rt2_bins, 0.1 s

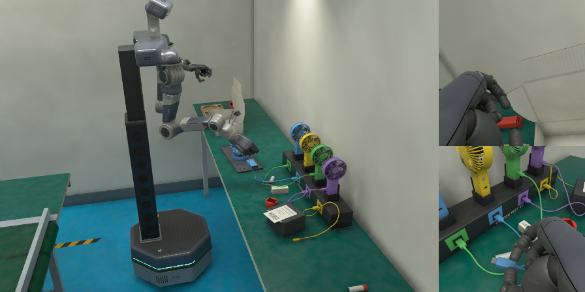R 434 -419 146, 53 25 -81, 43 -90 1, 2, tips 18 35 106, 19 58 108, 6 45 63, -10 43 56, -22 41 51. L 351 349 305, 44 -16 -89, -87 -34 -36, 17, tips 17 -25 106, 17 -70 108, 6 -44 74, -10 -41 66, -21 -39 60. Base. Camera -84 -2174 1051, 17 89 -43, 98 -21 -4

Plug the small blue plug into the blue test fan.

0 130 129 130 128 127 123 255 128 128 128 128 128 128 128 128 128 128 128 128 128 128 128 128 128 128 128 128 128 210 128 128 128 128 128 128 128 128 128 128 128 128 128 128 128 128 128 128
